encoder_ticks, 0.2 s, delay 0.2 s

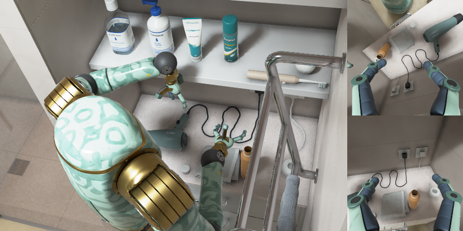R joints 10 8 -46 85 -30 -24 136, 408 61 373, 83 44 -36, 47 -88 0, 72, tips 0 -41 96, 0 42 97. L joints 21 48 -30 106 -126 93 120, 345 232 415, 5 -9 -100, 3 100 -8, 50, tips 0 31 96, 0 -30 97. Torso joints 855. Camera -134 -541 1465, 32 55 -77, 76 -63 -13
2156,2141,1520,3020,1706,1779,3596,72,0,-41,96,0,42,97,2285,2591,1708,3253,616,3104,3418,50,0,31,96,0,-30,97,855

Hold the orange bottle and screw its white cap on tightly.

2193,2186,1504,3013,1786,1770,3583,72,0,-42,97,0,41,97,2229,2550,1669,3147,520,3022,3468,50,0,31,96,0,-31,96,855
